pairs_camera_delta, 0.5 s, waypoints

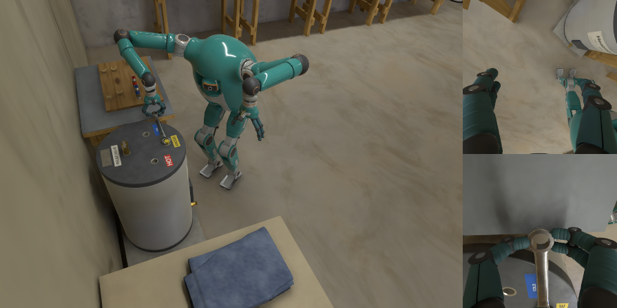R -444 -228 1849, -3 69 72, 92 -26 29, 28, tips 0 -22 130, 12 23 130, -12 23 130. L 71 -109 1443, -3 69 73, -83 -43 37, 126, tips 0 75 145, 12 -74 147, -12 -74 147. Base. Camera 2001, 3 -69 -73

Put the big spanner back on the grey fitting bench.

R: position x=-6 y=+0 z=+0 rotation rx=+0.0 ry=-0.1 rz=-0.2 grip=-14 thumb thumb_x=+0 thumb_y=+17 thumb_z=-10 index index_x=+0 index_y=-11 index_z=-5 middle middle_x=+0 middle_y=-12 middle_z=-5 | L: position x=+0 y=-1 z=+0 rotation rx=-0.1 ry=+0.0 rz=+0.0 | base forward=+0 left=+0 turn_left=+0.0
